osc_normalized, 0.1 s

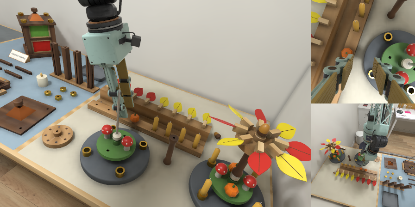R 763 26 115, 7 -26 -96, -98 -20 -1, 46. Camera 303 -232 512, 77 26 -58, 42 -90 15

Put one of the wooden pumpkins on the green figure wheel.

[0.047, -0.012, -0.025, 0.052, 0.030, 0.133, 0.47]
